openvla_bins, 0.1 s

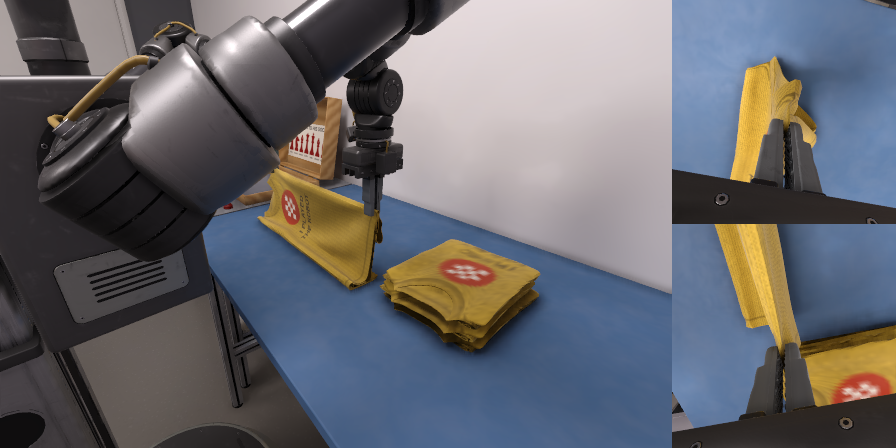R 70 -30 626, 2 92 39, 80 -25 54, 5. L -185 -165 953, 2 92 39, 81 -25 54, 4. Base. Camera 382, -2 -92 -40

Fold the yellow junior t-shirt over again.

125 127 125 128 128 128 16 125 127 125 128 128 128 13 128 128 128
